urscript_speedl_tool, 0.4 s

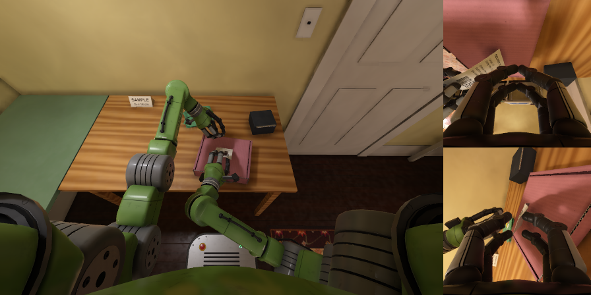R 2 595 335, 24 38 89, 26 86 -44, 16, tips 19 -16 146, 18 16 146, -18 16 147, -18 -16 147. L -9 600 461, 58 81 -10, 17 0 99, 0, tips 18 8 145, 18 -5 146, -18 -7 146, -18 6 146. Base. Head 0 57. Camera 740, 0 84 54, 100 0 0

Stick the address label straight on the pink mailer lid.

speedl(in_tool([0.001, 0.001, 0.000, 0.00, 0.00, 0.00]), a=5) # right
rq_move(224) # right
set_thumb([0.000, 0.000, 0.000]) # right
set_index([0.000, 0.000, 0.000]) # right
set_middle([0.000, 0.000, 0.000]) # right
set_ring([0.000, 0.000, 0.000]) # right
speedl(in_tool([0.000, 0.000, 0.000, 0.00, 0.00, 0.00]), a=5) # left
rq_move(255) # left
set_thumb([0.000, 0.000, 0.000]) # left
set_index([0.000, 0.000, 0.000]) # left
set_middle([0.000, 0.000, 0.000]) # left
set_ring([0.000, -0.003, -0.001]) # left
set_base([0.000, 0.000, 0.000])
set_head([0.00, 0.00])
